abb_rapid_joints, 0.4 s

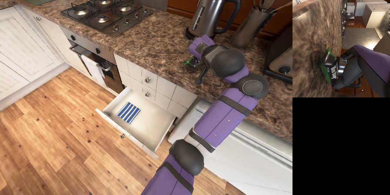R joints 8 62 74 -69 -49 -11, 751 96 571, 80 -8 -60, 24 95 19, 77, tips 15 1 122, 21 93 122, 4 93 123, -12 93 120, -28 93 103. Torso joints 23. Base. Head 36 58. Camera 256 40 880, 43 31 -85, 59 -81 0
MoveAbsJ [7.5,61.7,74.1,-69.2,-49.3,-10.7], vmax, fine, tool0;
g_MoveTo 76.6;
Set_thumb [14.8,1.3,122.3];
Set_index [21.0,92.9,122.0];
Set_middle [3.8,93.0,123.1];
Set_ring [-12.5,93.5,119.8];
Set_little [-27.5,92.9,102.7];
Set_torso [23.0];
Set_base [0.0,0.0,0.0];
Set_head [35.9,58.0];

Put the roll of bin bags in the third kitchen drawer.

MoveAbsJ [7.1,63.9,63.1,-64.2,-47.7,-20.6], vmax, fine, tool0;
g_MoveTo 74.2;
Set_thumb [14.9,3.5,122.3];
Set_index [20.9,92.5,122.3];
Set_middle [3.8,92.0,123.1];
Set_ring [-12.5,92.6,119.9];
Set_little [-27.5,92.1,102.7];
Set_base [0.2,0.0,0.0];
